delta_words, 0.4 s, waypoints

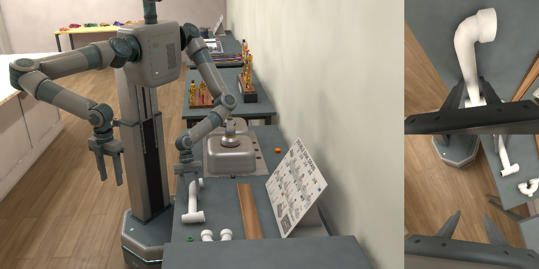R -368 696 1145, 0 100 0, 87 0 -50, 67. L -86 957 1382, 11 86 -50, 99 -12 2, 49. Base. Camera 984, -2 42 91, 100 4 0

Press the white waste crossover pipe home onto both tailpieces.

R right 0 tipaway 0 L right 1 down 4 near 2 tipaway 0 B500500500
